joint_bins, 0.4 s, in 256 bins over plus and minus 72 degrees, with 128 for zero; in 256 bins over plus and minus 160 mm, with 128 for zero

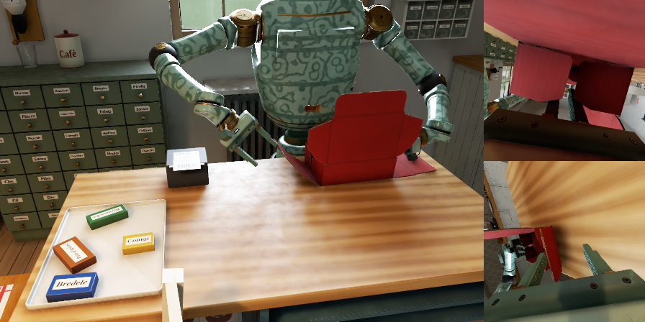R joints 69 68 -80 99 136 -57 27, 480 -255 96, 17 71 -69, 3 -70 -71, 69. L joints 36 41 -48 86 149 -69 105, 455 100 69, -1 -98 -20, 100 -1 1, 17. Torso joints 322. Base. Camera 1484 -469 593, -88 13 -45, 16 99 -2

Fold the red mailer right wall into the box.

126 113 122 126 128 143 124 138 128 128 128 128 128 128 128 40 127 128 128 128
